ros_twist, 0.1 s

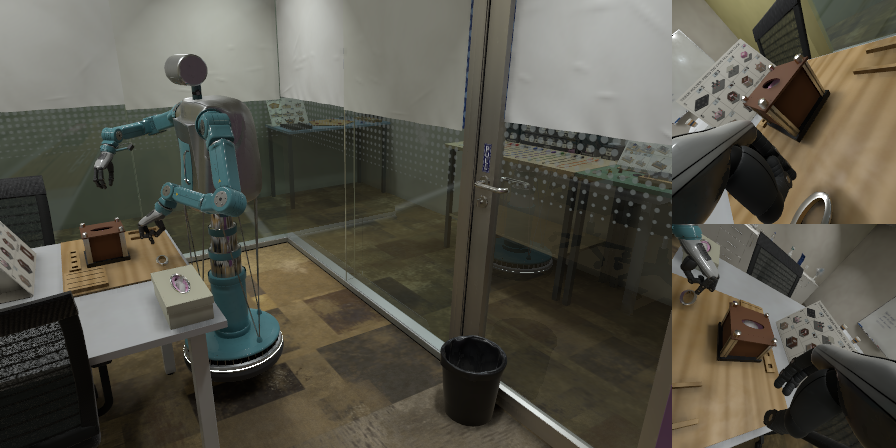R 418 -249 992, 0 0 -100, 70 71 0, 30, tips 15 25 124, 24 69 126, 7 70 125. L 314 139 837, 0 -1 -100, -94 33 0, 0, tips 21 -44 80, 18 -48 125, 6 -44 75. Base. Camera 530 2005 1517, -45 -82 -34, -87 49 -2

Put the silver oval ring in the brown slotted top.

right_twist: {linear: {x: 0.000, y: 0.000, z: 0.000}, angular: {x: 0.00, y: 0.00, z: 0.00}}
right_gripper: {position: 0.030}
right_thumb: {thumb_x: 0.000, thumb_y: 0.000, thumb_z: 0.000}
right_index: {index_x: 0.000, index_y: 0.000, index_z: 0.000}
right_middle: {middle_x: 0.000, middle_y: 0.000, middle_z: 0.000}
left_twist: {linear: {x: -0.048, y: 0.088, z: -0.082}, angular: {x: 0.01, y: 0.07, z: 0.57}}
left_gripper: {position: 0.000}
left_thumb: {thumb_x: 0.000, thumb_y: 0.000, thumb_z: 0.000}
left_index: {index_x: 0.000, index_y: 0.000, index_z: 0.000}
left_middle: {middle_x: 0.000, middle_y: 0.000, middle_z: 0.000}
cmd_vel: {linear: {x: 0.000, y: 0.000}, angular: {z: 0.00}}
